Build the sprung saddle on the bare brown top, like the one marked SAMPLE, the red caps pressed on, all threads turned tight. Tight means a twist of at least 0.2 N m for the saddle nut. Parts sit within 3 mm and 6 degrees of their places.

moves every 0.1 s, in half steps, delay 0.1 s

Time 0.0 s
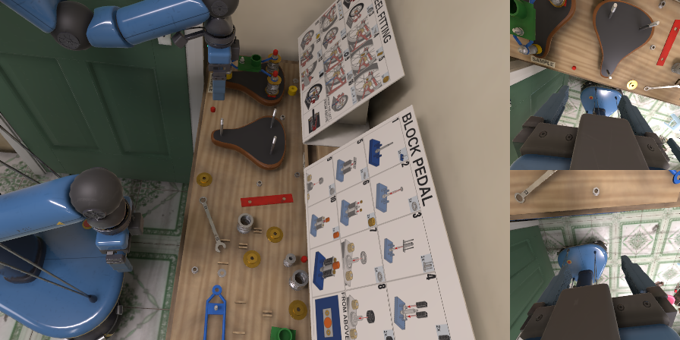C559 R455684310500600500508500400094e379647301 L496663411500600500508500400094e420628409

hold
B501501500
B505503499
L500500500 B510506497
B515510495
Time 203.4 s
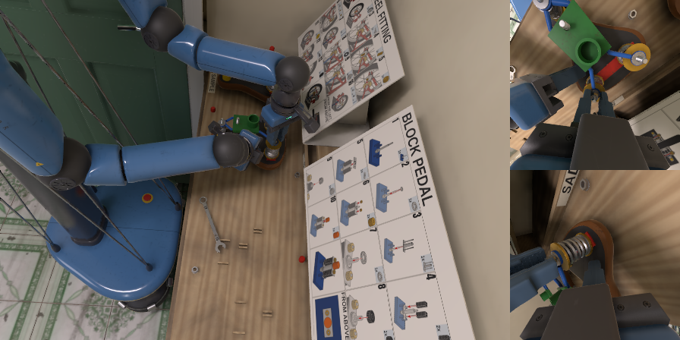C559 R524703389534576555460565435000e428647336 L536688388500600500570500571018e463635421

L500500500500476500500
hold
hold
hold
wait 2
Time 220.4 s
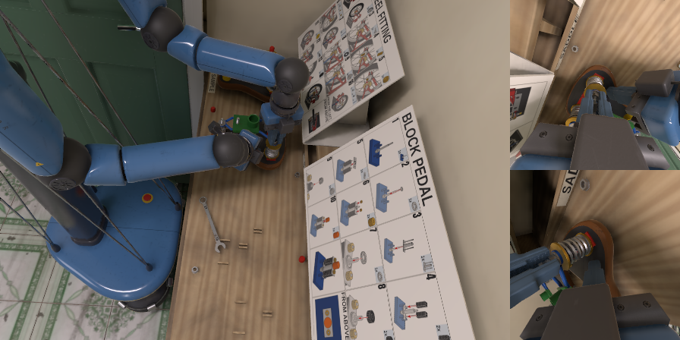C559 R524703389535576555460565435000e428647336 L536689387500600499401500487012e463635421

L502500500500594500500
L502498502500560498500
hold
hold
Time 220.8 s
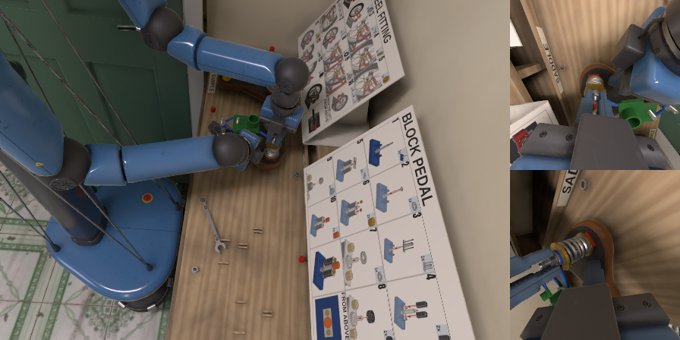C559 R524703389534576555460565435000e428647336 L536689388500600499408500539013e463635421

hold
L502498500500502500510
L502498500500502500506
hold
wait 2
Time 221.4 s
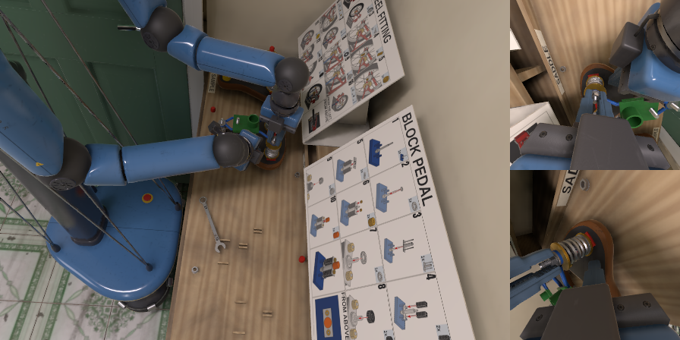C559 R524703389534576555460565435000e428647336 L536689388500600499408500540019e463635421

hold
L498502500
hold
hold
hold
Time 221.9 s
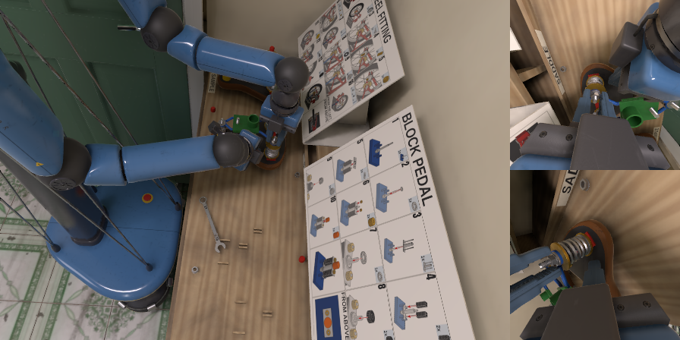C559 R524703389534576555460565435000e428647336 L536689388500600499408501540019e463635421

L500470502500498500500
L498442510500492500500
L490448546500470500500
L477470589500446502503
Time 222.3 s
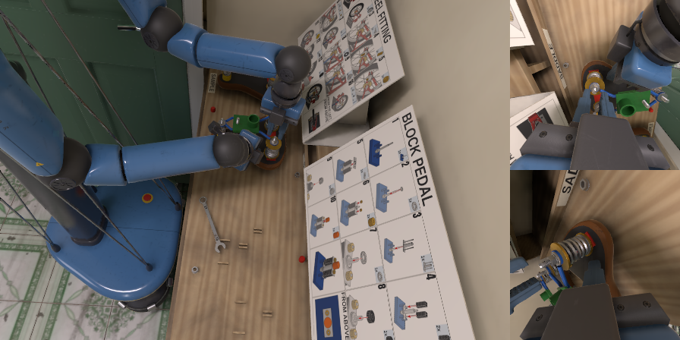C559 R524703389534576555460565435000e428647336 L535680392501600499405501531019e462636423

L471492607500432502500
L471508603500426500500
L475530595502424500500
L477550585502426502500
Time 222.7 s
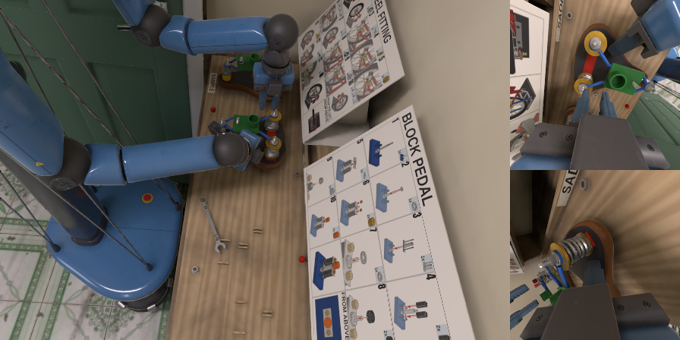C559 R524703389534576555460565435000e428647336 L528681414501600499403501477022e453641433

L480570571500432502500
L484582559500442500500
L489576540502460500500
L495560520502478500500
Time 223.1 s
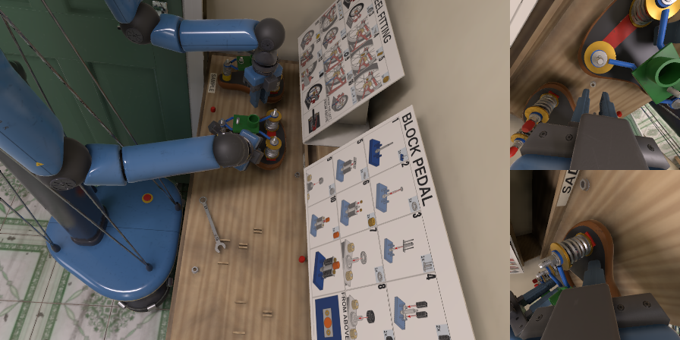C559 R524703389534576555460565435000e428647336 L525697427500600500421500439022e446644437

L498538506
L500518500
hold
L502500500500500500500
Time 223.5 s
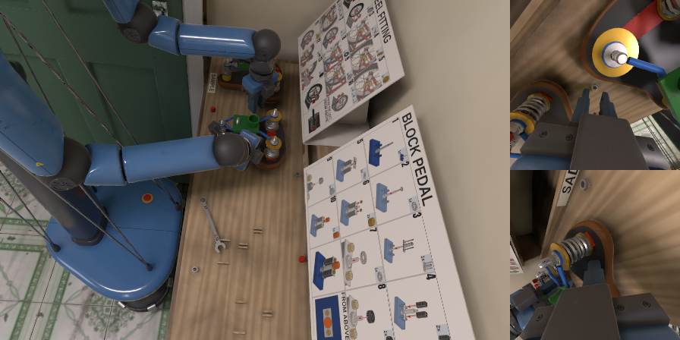C559 R524703389534576555460565435000e428647336 L525703428500600500424500435022e445644437

hold
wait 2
L500524500
L502548500500502500500
L502548500
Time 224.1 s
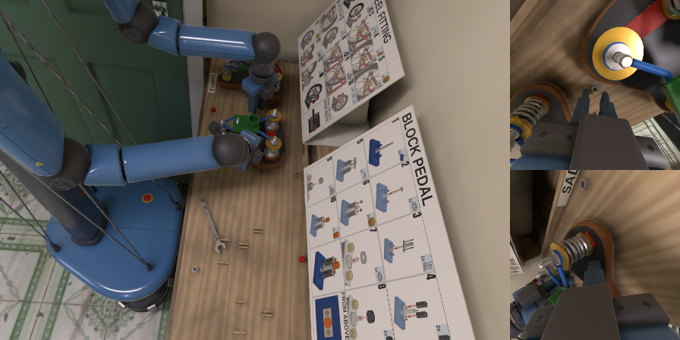C559 R524703389534576555460565435000e428647336 L525708428500600500423500436022e446644437

L502534498
L500518498
L500506500
hold
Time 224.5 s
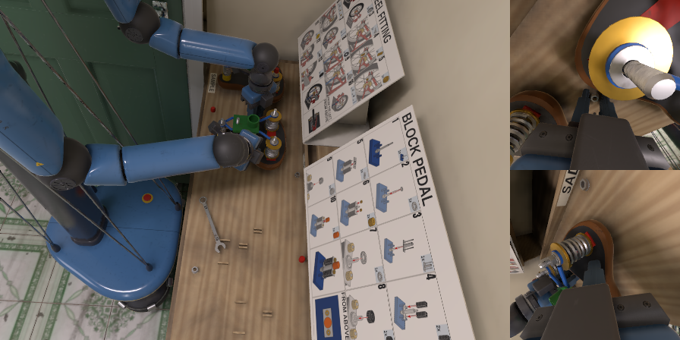C559 R524703389534576555460565435000e428647336 L525713427500600500423500436022e446644437

L500500500500500500484
L500500500
hold
hold
hold
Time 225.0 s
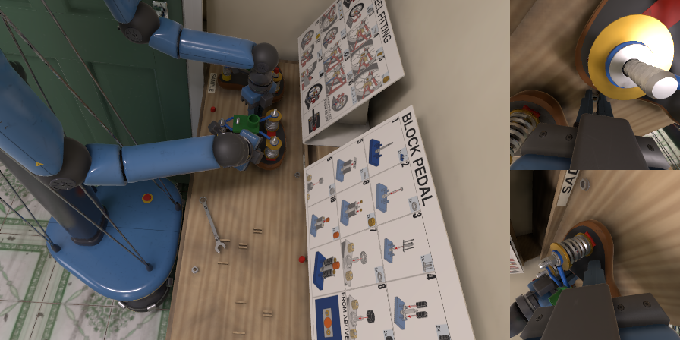C559 R524703389534576555460565435000e428647336 L525713427500600500423500436012e446644437

hold
L502476500500488500500
L502452500500472500500
L504450496500450500500
L504458494500432502500
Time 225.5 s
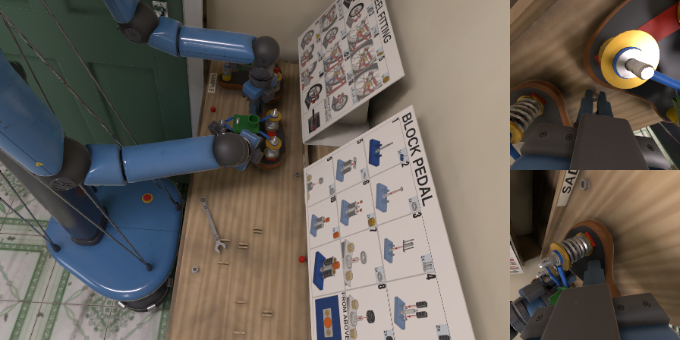C559 R524703389534576555460565435000e428647336 L525705427500600500438500421012e446644437

L506462494500424502500
L508468494500420500500
L508472494500420500500
L506474494498420500500
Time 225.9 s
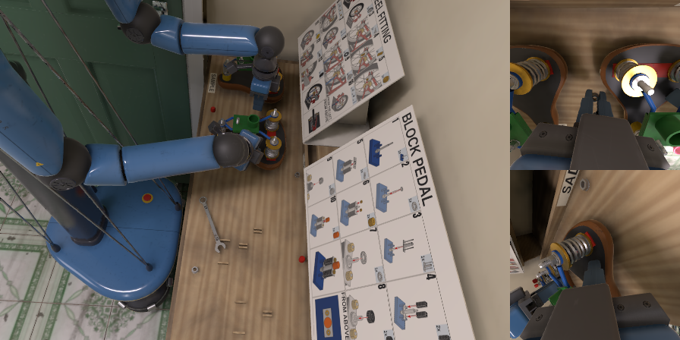C559 R524703389534576555460565435000e428647336 L526698426500600500493500400012e448644437

L506474494498422500500
L506474494500422500500
L506476494500420500500
L506476494500420500500
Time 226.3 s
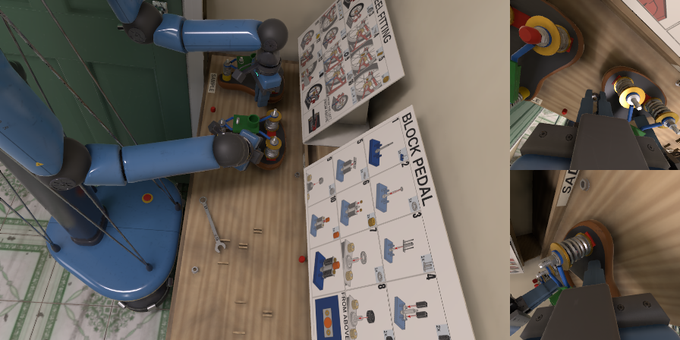C559 R524703389534576555460565435000e428647336 L527692424500600500551500414012e449643436

L506476492500420502500
L506476492500420500500
L508476492500422500500
L510476490500422500500
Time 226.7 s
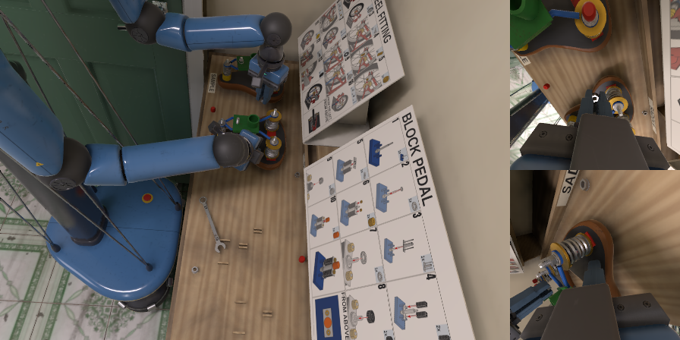C559 R524703389534576555460565435000e428647336 L529687423500600500591500458012e451642435

L512476486500420500500
L513478484500420500500
L515482481500426500500
L517488477500432500500
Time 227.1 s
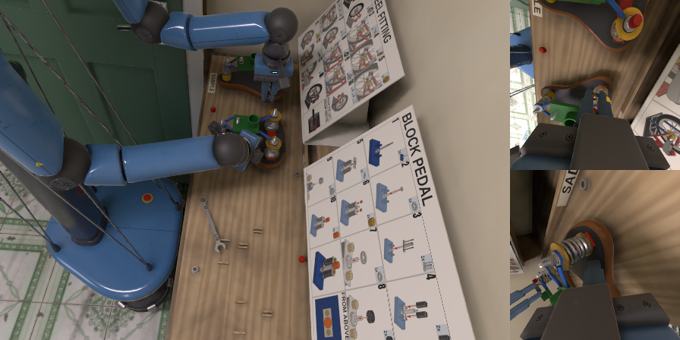C559 R524703389534576555460565435000e428647336 L531682419500600500599500515012e455641434

L519496477500444500500
L519500479498458500500
L512502486498476500500
L506502492500490500500
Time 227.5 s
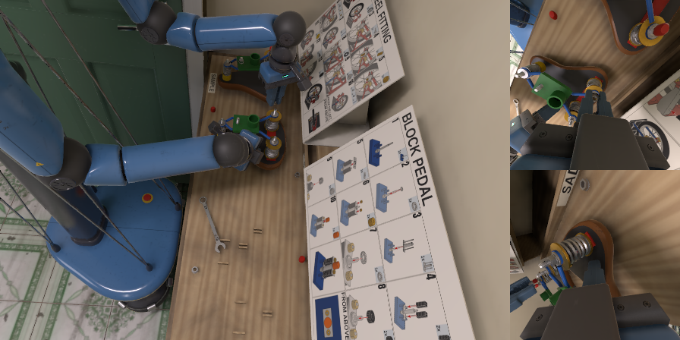C559 R524703389534576555460565435000e428647336 L535681415500600499589500546012e459639432

hold
hold
hold
L506502492500504500500
L509502484500506500500
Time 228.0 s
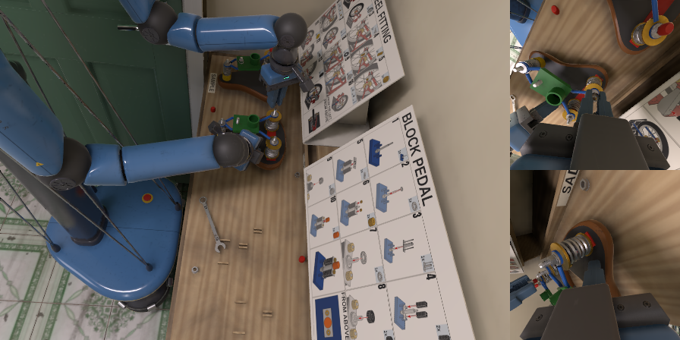C559 R524703389534576555460565435000e428647336 L535682414500600500589500546012e459639432

L508504486
L504506492500502500500
L502508498
L502510500
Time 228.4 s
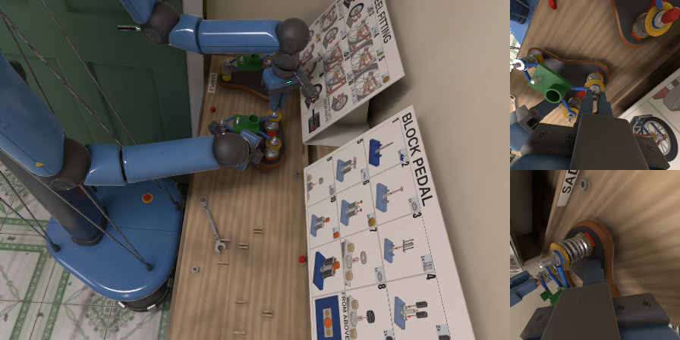C559 R524703389534576555460565435000e428647336 L536683412500600500590500544012e460638431

L500512500
L500510500
hold
hold
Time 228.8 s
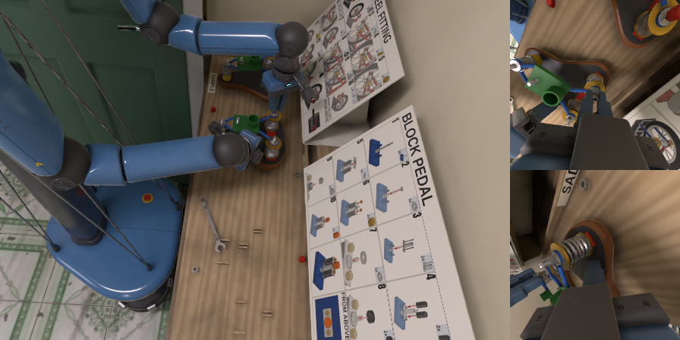C559 R524703389534576555460565435000e428647336 L536685412500600500590500544012e460638431

hold
L500512500
L500522500500508500500
L502516500500548500500
L502504500500590500500
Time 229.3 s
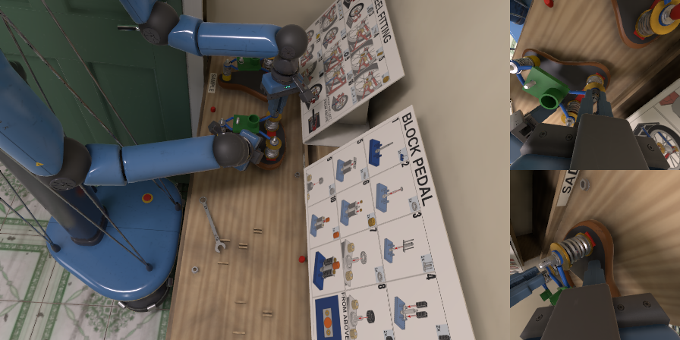C559 R524703389534576555460565435000e428647336 L536688412500600500593500537012e460638431

L502500500500610500500
L502500500500614500500
L502502500500614500500
L502502500500614500500
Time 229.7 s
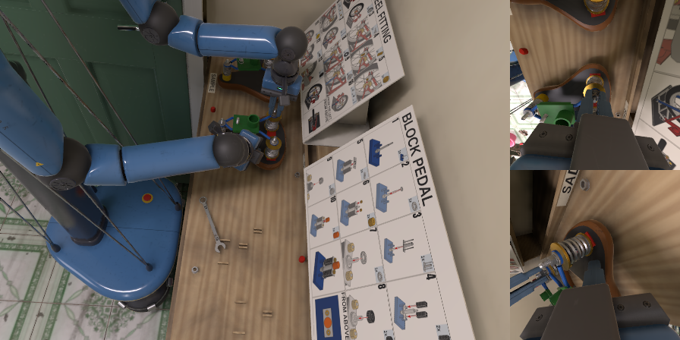C559 R524703389534576555460565435000e428647336 L536688412500600500591500458012e460638431

L500502500500614500500
L500502500500614500500
L500502500500614500500
L500502500500614500500
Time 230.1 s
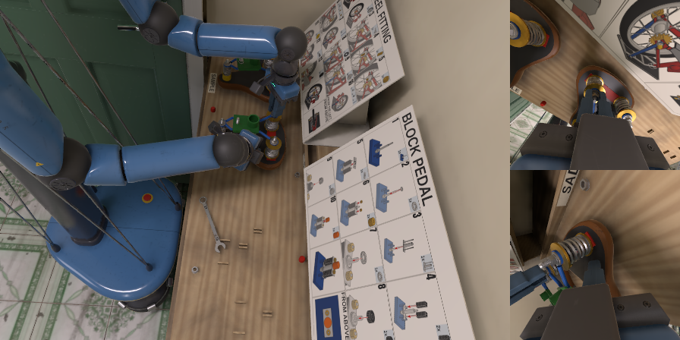C559 R524703389534576555460565435000e428647336 L537688412500600500527500404012e460638431

L500502500500614500500
L500502500500614500500
L500502500500614500500
L500502500500614500500
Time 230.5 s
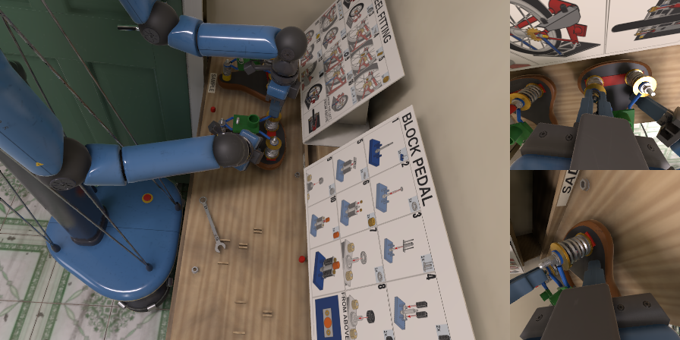C559 R524703389534576555460565435000e428647336 L537688411500600499445500417012e460638431

L500502500500614500500
L500502500500614500500
L500502502500614500500
L500502502500614500500
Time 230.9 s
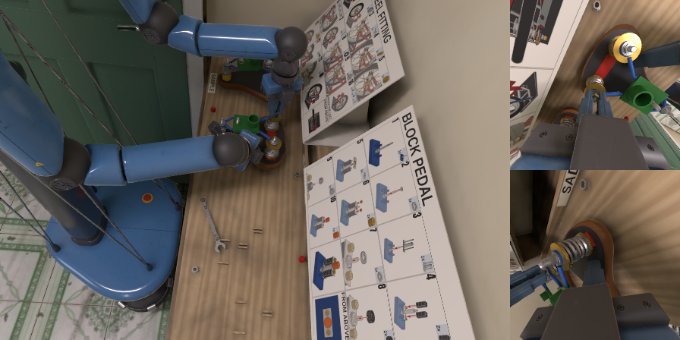C559 R524703389534576555460565435000e428647336 L536688411500600499401500488012e460638431

L500502502500614498500
L500502502500614498500
L500502502500614500500
L500502502500614500500
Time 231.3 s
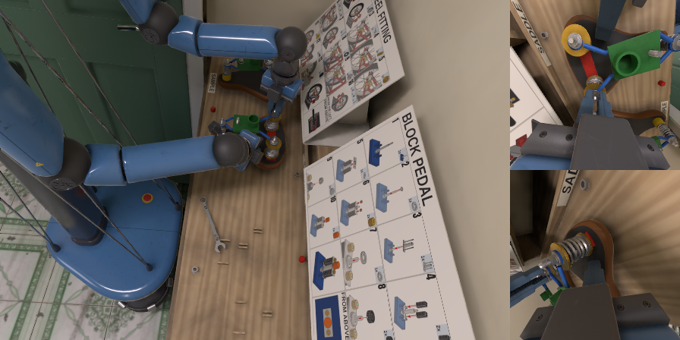C559 R524703389534576555460565435000e428647336 L536688411500600499426500567012e460638431

L502502502500614498500
L502502502500606500510
L502502502500566500506
hold
